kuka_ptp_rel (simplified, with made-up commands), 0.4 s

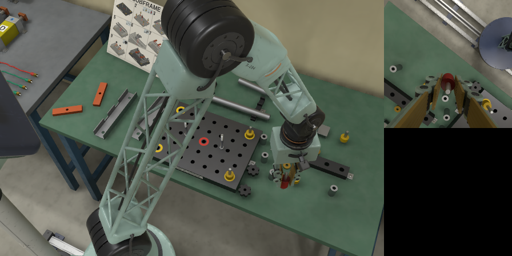R joints 57 20 131 -2 28 -66, 315 -456 185, -1 -2 -100, -19 98 -1, 29. Torso joints 92. Base. Camera -335 -282 1368, 57 10 -82, 12 -99 -4

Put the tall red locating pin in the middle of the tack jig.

PTP_REL {A1 -9.73, A2 -3.84, A3 1.24, A4 0.11, A5 2.67, A6 9.63}
GRIP(18.4)
